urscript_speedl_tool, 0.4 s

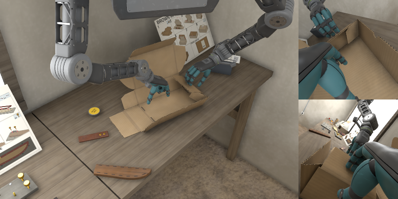R 232 872 1154, -40 88 -25, -76 -47 -45, 52, tips 15 13 124, 21 80 125, 4 80 125, -12 81 121. L 56 889 1064, 0 100 1, -85 0 -53, 66, tips 15 11 123, 15 -98 126, 6 -43 74, -10 -40 66. Base. Camera 966, 1 65 76, 100 -1 0

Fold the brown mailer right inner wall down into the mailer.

speedl(in_tool([0.000, 0.000, 0.000, 0.00, 0.00, 0.00]), a=5) # right
rq_move(119) # right
set_thumb([0.000, 0.000, 0.000]) # right
set_index([0.000, 0.000, 0.003]) # right
set_middle([0.000, 0.000, 0.000]) # right
set_ring([0.000, 0.000, 0.000]) # right
speedl(in_tool([0.208, 0.003, -0.058, 0.00, 0.00, 0.00]), a=5) # left
rq_move(68) # left
set_thumb([0.000, 0.002, 0.000]) # left
set_index([0.001, -0.006, -0.002]) # left
set_middle([0.000, 0.000, 0.000]) # left
set_ring([0.000, 0.000, 0.000]) # left
set_base([0.000, 0.000, 0.000])
